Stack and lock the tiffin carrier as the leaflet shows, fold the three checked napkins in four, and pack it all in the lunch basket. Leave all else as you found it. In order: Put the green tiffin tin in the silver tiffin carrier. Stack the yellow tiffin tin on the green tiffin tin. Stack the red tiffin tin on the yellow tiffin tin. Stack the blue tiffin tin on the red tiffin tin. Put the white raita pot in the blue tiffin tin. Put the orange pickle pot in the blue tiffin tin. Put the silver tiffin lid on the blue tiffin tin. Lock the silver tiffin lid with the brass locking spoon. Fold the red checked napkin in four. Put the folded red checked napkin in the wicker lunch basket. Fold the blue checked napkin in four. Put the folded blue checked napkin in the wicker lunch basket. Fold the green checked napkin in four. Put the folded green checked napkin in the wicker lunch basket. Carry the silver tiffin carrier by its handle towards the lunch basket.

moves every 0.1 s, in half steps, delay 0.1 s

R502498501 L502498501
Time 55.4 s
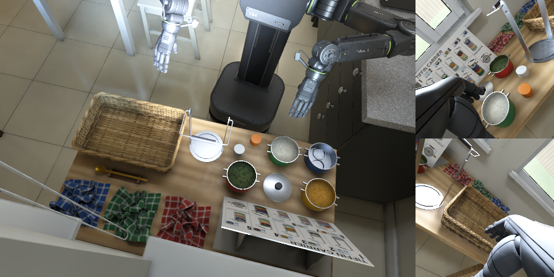C565 R473711431500600500461500408081t513490603i518589604m503590605r489590602l476588586e453671523 L589714388500600500539500592080t513510603i518411604m503410605r489410602l476412586e673667425

R502496501 L502496501
R502486501e500488497 L502486501e498488499
R500474503e500474500 L500474503e498474499
R500460503e500460500 L500460503e498460499
R500448503e501452498 L500448503e498452499
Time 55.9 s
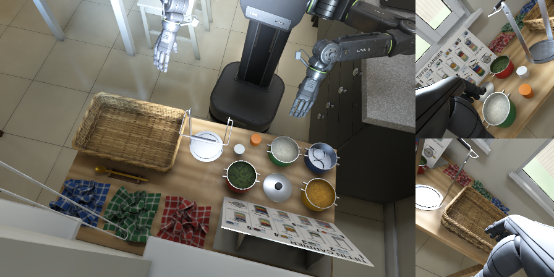C565 R473709431500600500461500408081t513490603i518589604m503590605r489590602l476588586e453669523 L589712388500600500539500592080t513510603i518411604m503410605r489410602l476412586e673665425

R502438501e500448497 L502438501e500448500
R502436501e500446497 L502438501e500446500
R502442501e500446497 L502442501e498446499
R502446501e500446497 L502446501e498446499
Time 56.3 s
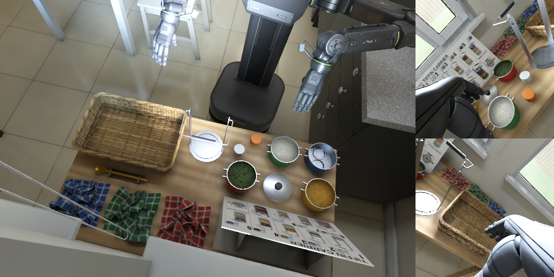C565 R473699431500600500461500408081t513490603i518589604m503590605r489590602l476588586e453660523 L589703388500600500539500592080t513510603i518411604m503410605r489410602l476412586e673656425

R500448503e501446498 L500446503e498446499
R500446503e501448498 L500446503e498448499
R500450503e501450498 L500448503e498450499
R502452501e500452497 L502452501e498452499
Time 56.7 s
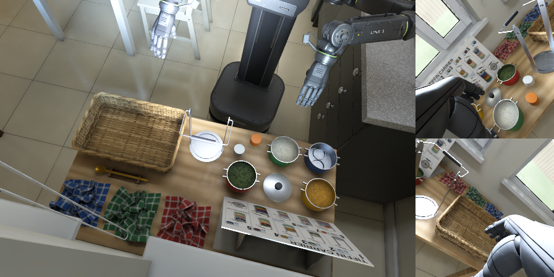C565 R473690431500600500461500408081t513490603i518589604m503590605r489590602l476588586e453651523 L589693388500600500539500592080t513510603i518411604m503410605r489410602l476412586e673647425

R502452501e500452497 L502452501e498452499
R502450501e500450497 L502452501e498450499
R502448501e500448497 L502448501e498448499
R500448503e500448497 L502448501e498448499
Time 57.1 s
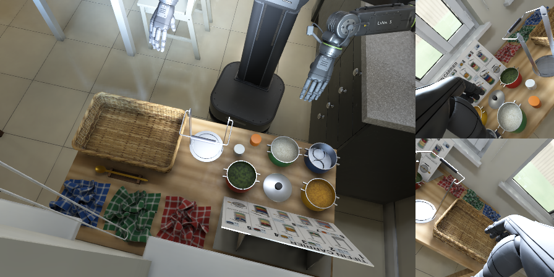C565 R473682431500600500461500408081t513490603i518589604m503590605r489590602l476588586e453643523 L589685388500600500539500592080t513510603i518411604m503410605r489410602l476412586e673638425

R500446503e501446498 L502446501e498448499
R500448503e501450498 L500450503e498450499
R502452501e500452497 L500452503e498452499
R502460501e500454497 L500462503e498454499
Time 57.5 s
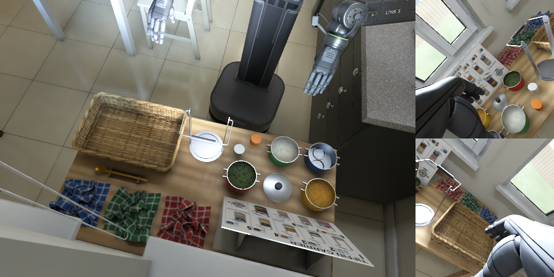C565 R472673431500600500461500408081t513490603i518589604m503590605r489590602l476588586e453633523 L589676388500600500539500592080t513510603i518411604m503410605r489410602l476412586e673629425

R502474501e498464499 L502474501e500464497
hold
hold
hold
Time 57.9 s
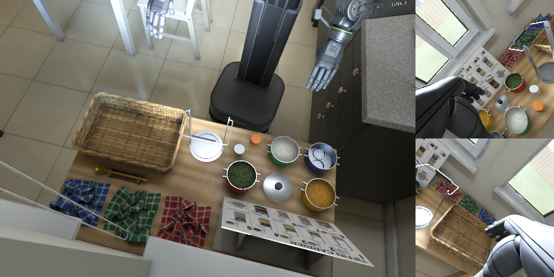C565 R472668431500600500461500408081t513490603i518589604m503590605r489590602l476588586e453627523 L589671388500600500539500592080t513510603i518411604m503410605r489410602l476412586e673623425

hold
B502499501
B508496504
B518492509
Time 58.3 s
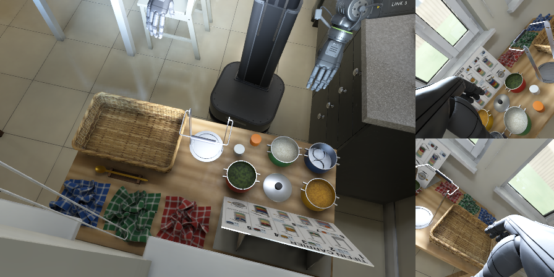C565 R472668430500600500461500408081t513490603i518589604m503590605r489590602l476588586e453627522 L589671387500600500539500592080t513510603i518411604m503410605r489410602l476412586e673623425

B529488514
B539484519
R494502495 B546481522
B550479524
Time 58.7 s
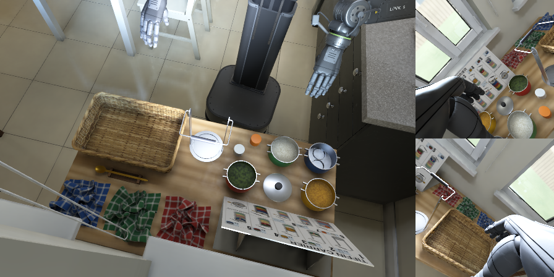C565 R468667418500600500465500406081t513490603i518589604m503590605r489590602l476588586e444627508 L586671379500600500535500593080t513510603i518411604m503410605r489410602l476412586e667623419

B552478526
L503496505 B553478526
B550480524
B545482522
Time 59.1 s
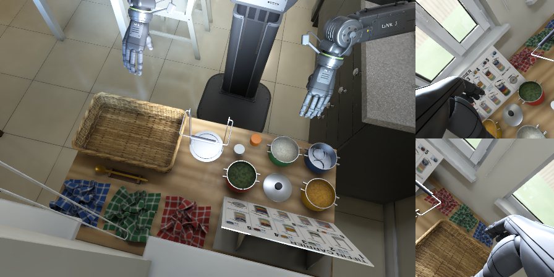C565 R458668391500600500472500404081t513490603i518589604m503590605r489590602l476588586e428627480 L578671362500600500528500596080t513510603i518411604m503410605r489410602l476412586e658623409

B538484519
B529488514
B518492509
hold
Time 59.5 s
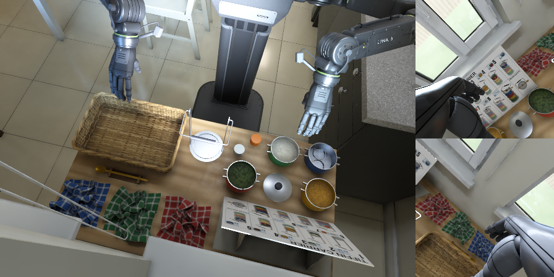C565 R452668371500600500477500403081t513490603i518589604m503590605r489590602l476588586e417627459 L574671348500600500523499597080t513510603i518411604m503410605r489410602l476412586e651623401

hold
hold
hold
hold
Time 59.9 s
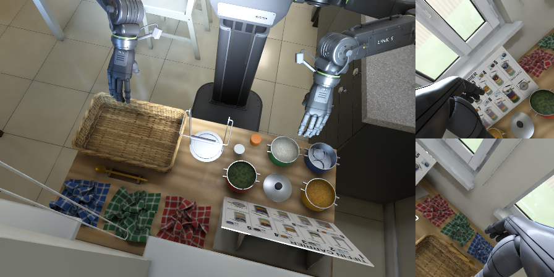C565 R452667370500600500478500402081t513490603i518589604m503590605r489590602l476588586e416627457 L575670349500600500522500598080t513510603i518411604m503410605r489410602l476412586e651623400

hold
hold
hold
hold
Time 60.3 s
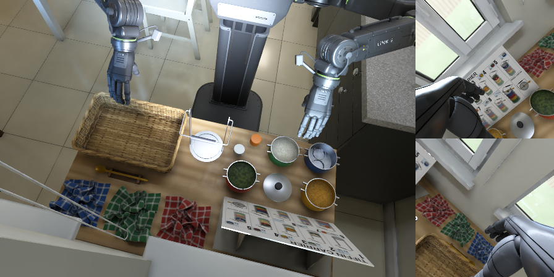C565 R452668369500600500478500402081t513490603i518589604m503590605r489590602l476588586e416627456 L574671347500600500522500598080t513510603i518411604m503410605r489410602l476412586e650623399

hold
hold
hold
Lt500501500i500499500
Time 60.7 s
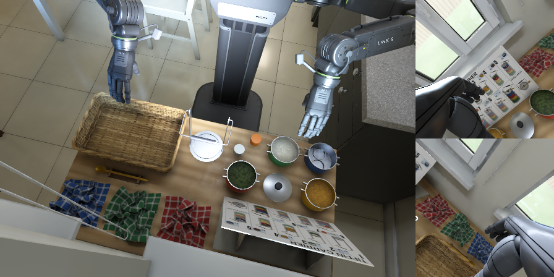C565 R452667369500600500478500402081t513490603i518589604m503590605r489590602l476588586e416627456 L574671348500600500522500598080t513510603i518411604m503410605r489410602l476412586e650623400

Lt500506498i500493497m500496498r500498499
Lt499513493i500486492m500490494r500492496l500496497
Lt500517489i500482488m500484490r500489493l499492495
Lt499514489i500485488m500484489r500483488l498486488
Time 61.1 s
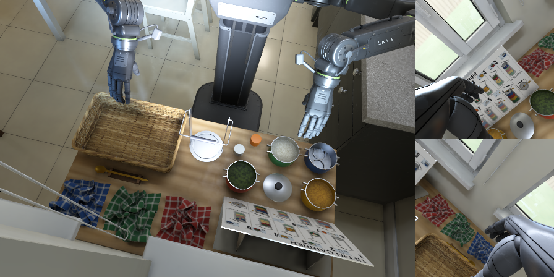C565 R452667369500600500478500402081t513490603i518589604m503590605r489590602l476588586e416627456 L574671348500600500522500598080t512516601i518405602m503406603r489407601l476412585e650623400

Lt499508492m500489492l498485486
Li500496495m500494495r500491493
Lt500502498l499495494
Lt501501499i500499499
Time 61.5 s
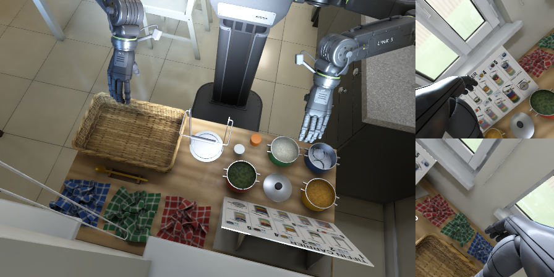C565 R452667369500600500478500402081t513490603i518589604m503590605r489590602l476588586e416627456 L574671348500600500522500598080t511530590i518391591m503390592r489391589l475396572e650623400

L502510504
L506528508500498500500
L511556512
L517584514500496500500
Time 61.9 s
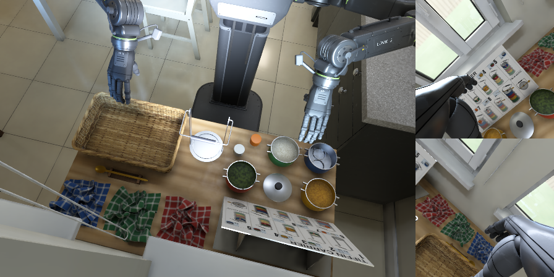C565 R452667369500600500478500402081t513490603i518589604m503590605r489590602l476588586e416627456 L575673348500600500522500598080t512531589i518390590m503389591r489389588l474395570e651624400

L519604518500494500500
L520614520500494500500e505538497
L520616520499494502500
L522616521
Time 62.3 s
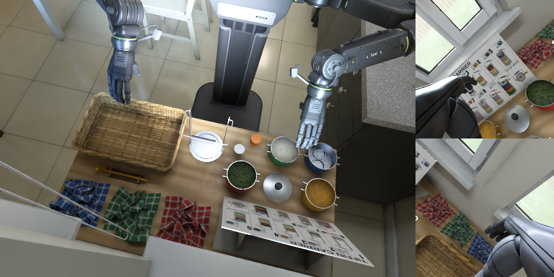C565 R452667369500600500478500402081t513490603i518589604m503590605r489590602l476588586e416627456 L578692351500600500518500598080t512531589i518390590m503389591r489389588l474395570e652632399

L522616521500494500500e505558497
L520616522500494500500e502556494
L522616521500494500500
L522614521500494500500e495558496
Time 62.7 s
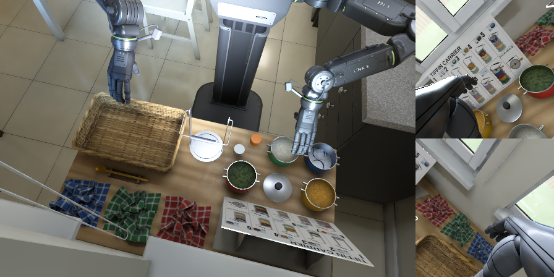C565 R452667369500600500478500402081t513490603i518589604m503590605r489590602l476588586e416627456 L581712354500600500515500599080t512531589i518390590m503389591r489389588l474395570e653641399

L522614521
L520616522499494502500
L517606520
L516586516500496500500
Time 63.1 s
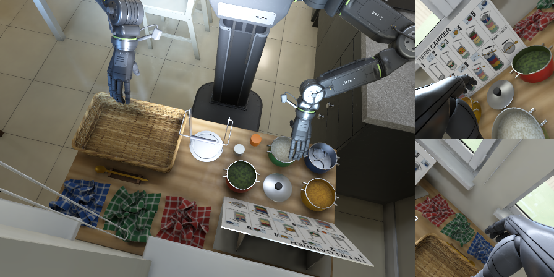C565 R452667369500600500478500402081t513490603i518589604m503590605r489590602l476588586e416627456 L585733357500600500512500599080t512531589i518390590m503389591r489389588l474395570e651651398

L511558512
L506530508498498499500
hold
hold
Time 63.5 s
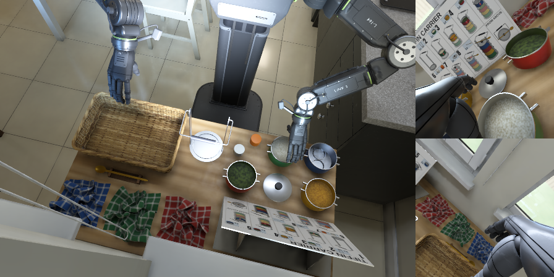C565 R452667369500600500478500402081t513490603i518589604m503590605r489590602l476588586e416627456 L586742359500600500511500599080t512531589i518390590m503389591r489389588l474395570e650655397

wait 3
L502498501
hold
hold
L502516501
L502536501e485514487
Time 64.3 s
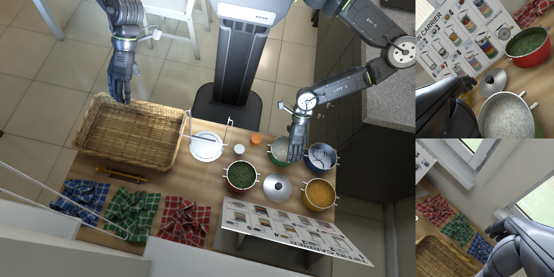C565 R452667369500600500478500402081t513490603i518589604m503590605r489590602l476588586e416627456 L587743359500600500510500599080t512531589i518390590m503389591r489389588l474395570e650656397

L500552503e477524483
L500556503e477524483
L500556503
L500552503
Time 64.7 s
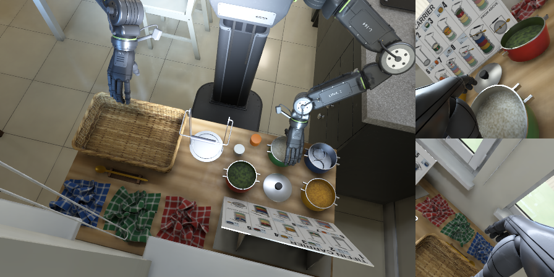C565 R452667369500600500478500402081t513490603i518589604m503590605r489590602l476588586e416627456 L587751359500600500510500599080t512531589i518390590m503389591r489389588l474395570e647658395

L500536503
hold
hold
Lt500495505i500507505m500506505r500506505l502505506
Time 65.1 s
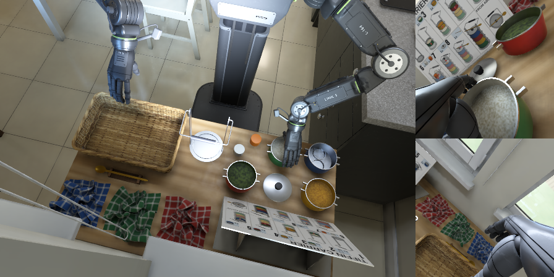C565 R452667369500600500478500402081t513490603i518589604m503590605r489590602l476588586e416627456 L587757359500600500510500599080t512531589i518390590m503389591r489389588l474395570e644662394

L502504501499500502500t500490509i500512509m500512509r500512509l502509510
Lt501491508i500512509m500513509r500512509l502510510
Lt501498501i500501500m500504503r500504503l501503503
Lt500496501i499504501m500499497r500501500
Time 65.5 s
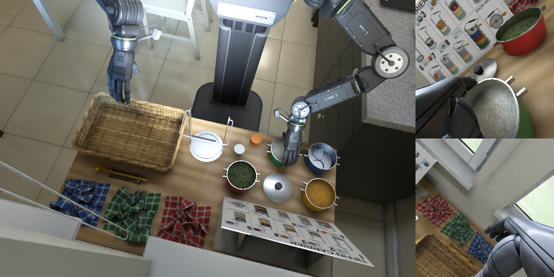C565 R452667369500600500478500402081t513490603i518589604m503590605r489590602l476588586e416627456 L587756359500600501510499599080t513529592i518394594m503397598r489399596l476404580e644662394

Lt499496502
Lt498495503
L502504501i500503502m501501500r501500500
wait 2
L502500501
L502496501
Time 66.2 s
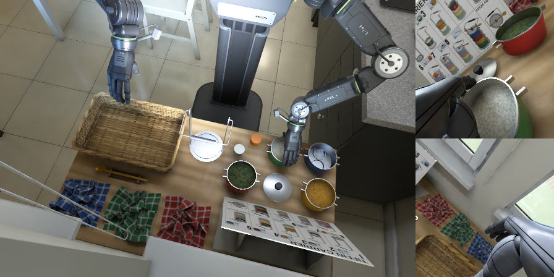C565 R452667369500600500478500402081t513490603i518589604m503590605r489590602l476588586e416627456 L587757359500600501510499599080t512529591i518393592m504395595r490397594l476402578e644662394

L502490501
L502484501
L502480501i499504502m500502501l500501501
L502478501t500498501r499501501
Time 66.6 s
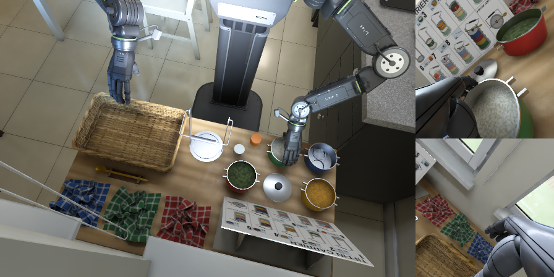C565 R452668369500600500478500402081t513490603i518589604m503590605r489590602l476588586e416627456 L587755359500600501510499599080t512527592i518395593m504395595r490398595l476402578e645661394

L500480503t501497502
L500484503t501497503i500502502r500502501
Lt501496503m500501501r500502501
Lt500496503i500503502m500502502r500502501
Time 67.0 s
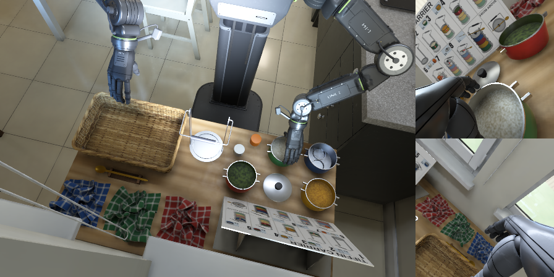C565 R452667369500600500478500402081t513490603i518589604m503590605r489590602l476588586e416627456 L587752359500600500510500599080t512524595i517398595m504397596r489399596l476403579e646660395

Lt500501500i500502502m500503503r500505503l500504503
Lt500497502i500503502m500503503r500505503
Lt500497502i500503502m500504503
Lt500497502i500504503m500505503l500501501
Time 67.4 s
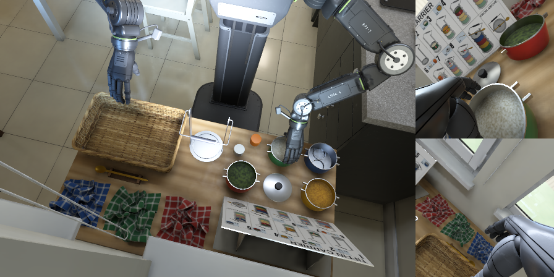C565 R452667369500600500478500402081t513490603i518589604m503590605r489590602l476588586e416627456 L587752359500600500510500599080t513521597i518400598m504400599r490403598l476406581e647660395

Lt500497501m500505503
L500498503t500497502i500503503
L499490502t500492503i500505502m500504501
L497486503t501476506i500514504m500509502
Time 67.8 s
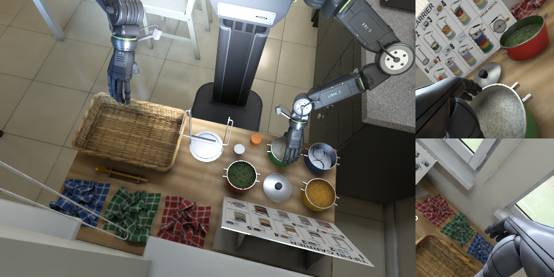C565 R452667369500600500478500402081t513490603i518589604m503590605r489590602l476588586e416627456 L587751359500600500510500599080t513518599i517403600m504402601r490405599l476407582e647660395

L497486503t501466505i500519505m500512503r500502501l500501501
Lt501478503i500511503m500507502r500500501l499500500
Lt500518496i500489497m500495500r500499500l500500499
Lt499524497i500499500m500506502r500503501l500506504
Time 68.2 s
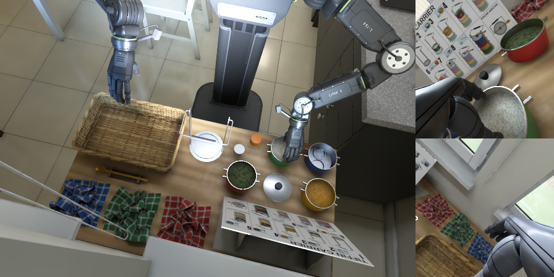C565 R452667369500600500478500402081t513490603i518589604m503590605r489590602l476588586e416627456 L586749359500600500510500599059t513488605i517421606m504413604r490406600l476408583e647659396

Lt499515499i500502500r500509502l500507504
Lt500497501r500512502l500505503
Lt500497501m499500500r500510501l500503502
Lt500488503i500507501m500505500l500503502
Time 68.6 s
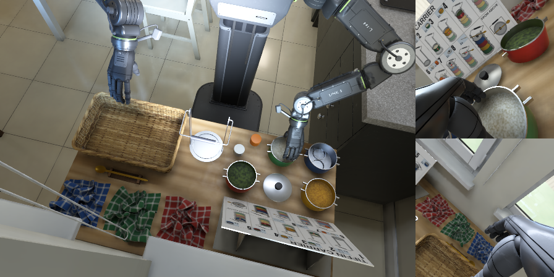C565 R452667369500600500478500402081t513490603i518589604m503590605r489590602l476588586e416627456 L586749359500600500510500599077t513508604i517419605m504418606r490413602l476415587e647659396

Lt500497500i501500500m500501499l500498499
Lt500491502i500504501m500501500l500501500
Lt501482500i500508500m500503500l500502501
L502502501t500503499i500499500m499500500
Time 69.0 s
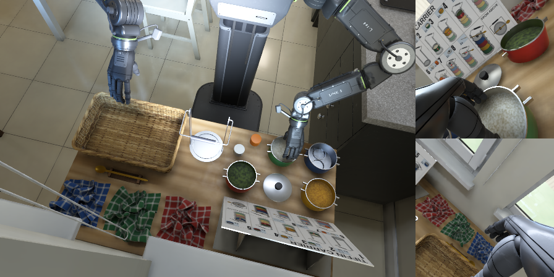C565 R452667369500600500478500402081t513490603i518589604m503590605r489590602l476588586e416627456 L586749359500600500510500599067t513500606i518422606m504420605r490419602l476416588e647659396

L502510501t500498500i500501500m500503500
L500518503t499511498i500493499m500498500
L499522502
L500522503t500509499i500492500m500494500r500496500l500497499
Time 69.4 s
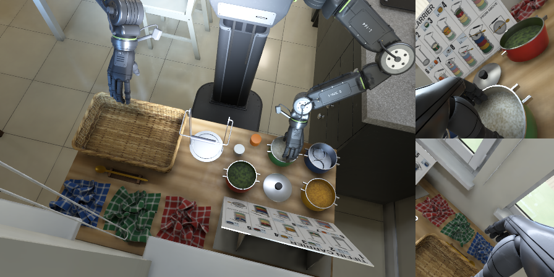C565 R452667369500600500478500402081t513490603i518589604m503590605r489590602l476588586e416627456 L586751359500600500510500599061t513496606i518424606m503422605r490419602l476418589e647660395

L502516501t500511498i500489499m500490500r500494500l500493496
Lt500511497i500490497m500489498r500491499
Lm500491498r500492499l500495497
Lt501509497m500491498
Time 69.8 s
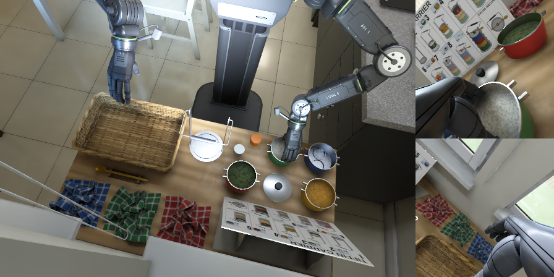C565 R452667369500600500478500402081t513490603i518589604m503590605r489590602l476588586e416627456 L586754359500600500510500599079t512505605i518412605m503415606r490413602l477414587e646661395

Lt501512496m500490497r499493498
Lt502513495m500489497r499493498
Lt502515495m499489497r499492498
Lt502517494m499488497r499492497l500497498
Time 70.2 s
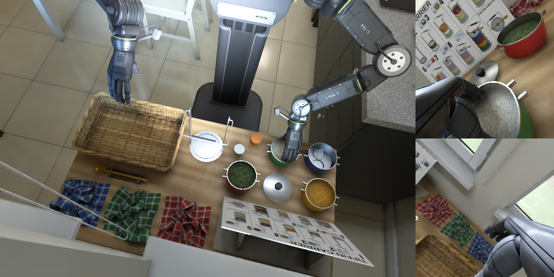C565 R452667369500600500478500402081t513490603i518589604m503590605r489590602l476588586e416627456 L586754359500600500510500599079t511504604i517412604m504413605r490412602l477413586e646661395

Lt503519493m499488497r499491497
Lt504520492m499488497
Lt505522491m499488497r498490496
Lt505524489
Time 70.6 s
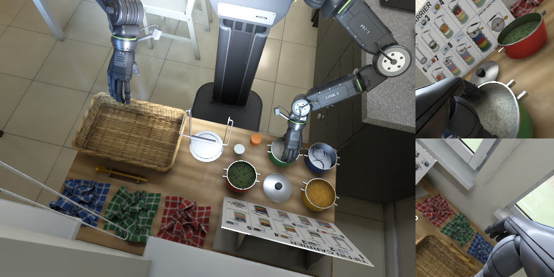C565 R452667369500600500478500402081t513490603i518589604m503590605r489590602l476588586e416627456 L586754359500600499510501599080t511504605i517412604m504410605r490410602l477412586e646661395

Lt505525488m499488496r498490496
Lt505527487m499487496r498489496
Lt505527487r497488495l499498499
Lt506527487m499486496
Lr497487495
Lt507527487m499485495r497486494
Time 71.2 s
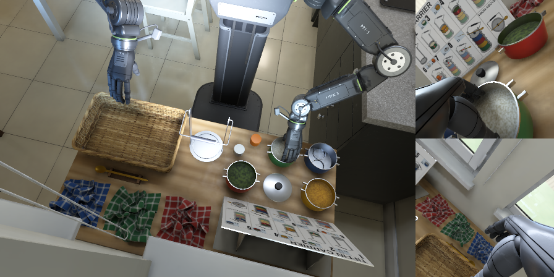C565 R452667369500600500478500402081t513490603i518589604m503590605r489590602l476588586e416627456 L586754359500600499510501599080t512504605i517412604m503410605r490411602l476410585e646661395

hold
Lt507527487r497486494
Lt507527487m499485495r497485494
Lt508528487r496485493
Lm500484495r496484493
Lm500484494
Lt508528487r496484493
Lr496483492
hold
Lt508528487m500484494
Lr495482492
Lr495482491
Lt509528487
Lr495481491
Lt509528487r495481491
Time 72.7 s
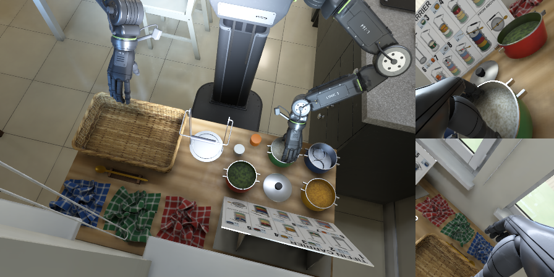C565 R452667369500600500478500402081t513490603i518589604m503590605r489590602l476588586e416627456 L586754360500600500510500599080t513502606i518411604m503408604r490409601l476410584e646661395

hold
Lt509528487m500484494r495481490
hold
Lt509528487r494480490
hold
Lt509528487r494480490
Lm500484494r494480489
hold
Lt509528487r494480489
L500500500m500485494r494479489
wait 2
Lt509530486
Lm501487494
hold
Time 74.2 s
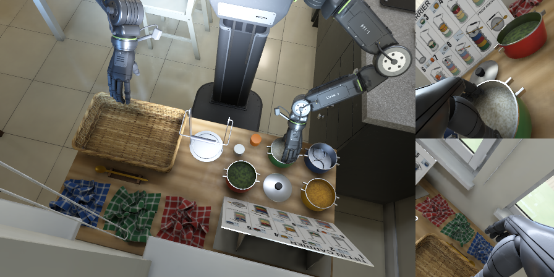C565 R452667369500600500478500402081t513490603i518589604m503590605r489590602l476588586e416627456 L586754359500600501510500599079t514500606i518410604m503406603r490408601l476410584e646661395

Lm501487495
Lm500488496
Lt509531486
hold
Lt510531485m500489496
hold
Lm500489497
Lt509532485m500490497r494479488
hold
hold
Lt508533484m500491497
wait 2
Lm500491498
Lm500492498
Lt508534483r495478488
hold
Lt508535482m500493497
hold
Lm500493498
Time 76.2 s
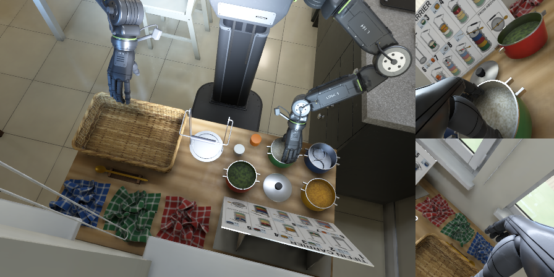C565 R452667369500600500478500402081t513490603i518589604m503590605r489590602l476588586e416627456 L586754359500600500510500599080t514501606i518410604m503407604r489408601l476410584e646661395

Lm500493498r495477487
Lt507534482
Lt506534482
Lt506535482m500494498
hold
Lr495477486
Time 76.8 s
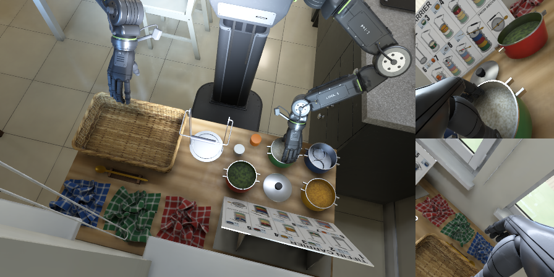C565 R452667369500600500478500402081t513490603i518589604m503590605r489590602l476588586e416627456 L586754359500600499510501599080t513501606i518410604m503407604r489408601l476410584e646661395

hold
Lm500494498r495476486
L500500503501500498500
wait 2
Lt508535482m500495499
Lr495476486
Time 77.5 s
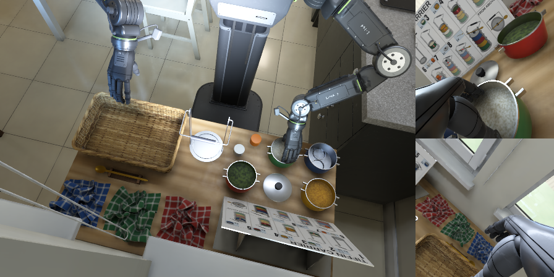C565 R452667369500600500478500402081t513490603i518589604m503590605r489590602l476588586e416627456 L586754359500600500510500599080t513501606i518410604m504407604r489408601l476410584e646661395

hold
Lr495475486
Lm499496499
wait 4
Lm499497499r495475485
hold
hold
Lr496475484
hold
Lm499498499
L502496501
L500488503
L500482503r496474484
L500478500r496473484
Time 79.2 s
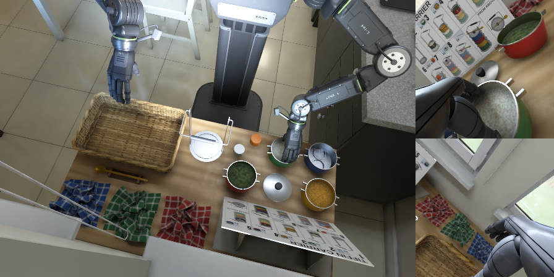C565 R452668369500600500478500402081t513490603i518589604m503590605r489590602l476588586e416627456 L586754359500600500510500599080t513502606i518410604m504408604r489409601l476410584e646661395

L500482500t509534482
hold
Lr495472484
L502496501
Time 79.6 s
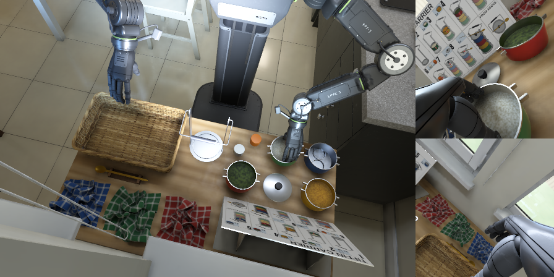C565 R452667369500600500478500402081t513490603i518589604m503590605r489590602l476588586e416627456 L586751359500600500510500599080t513503605i518410604m503408604r490410601l476410584e647660395

hold
hold
hold
Lr495472483
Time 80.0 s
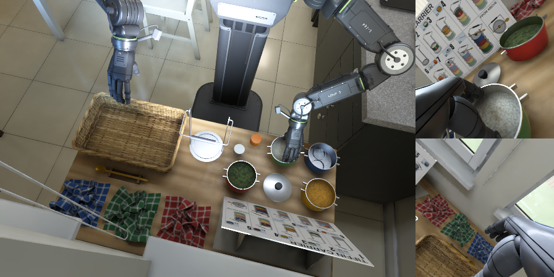C565 R452667369500600500478500402081t513490603i518589604m503590605r489590602l476588586e416627456 L586751359500600500510500599080t513503605i518410604m503407604r490409601l476410584e647660395

hold
Lr494472483
hold
Lm500499500r494471482
hold
hold
hold
Lm501499500
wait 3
Lt508533482m499500500
Lr493471482
hold
hold
Lt509533482
Lt510533482
Lm501500500r494471482
hold
Lt510534482
Lt511534482
hold
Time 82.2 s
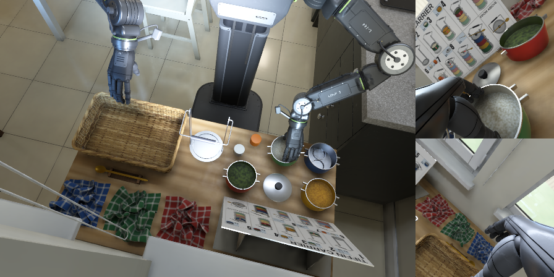C565 R452667369500600500478500402081t513490603i518589604m503590605r489590602l476588586e416627456 L586751359500600500510500599080t513503605i518410604m504407604r489410602l476410584e647660395

Lm499500500
hold
hold
Lt511534482
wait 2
Lt509534482
hold
Lt508534482
hold
Lt507534482
hold
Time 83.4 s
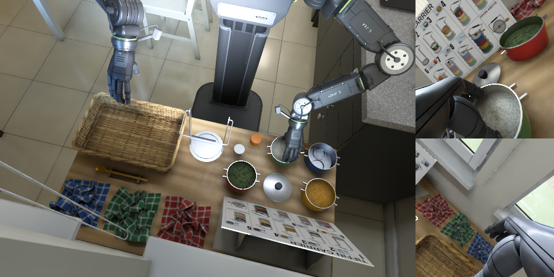C565 R452667369500600500478500402081t513490603i518589604m503590605r489590602l476588586e416627456 L586751359500600500510500599080t514502605i518410604m503407604r489410602l476410584e647660395

Lt507534482
Lt506533482r495471482
L500500503
L500504503t506533483
L500510503
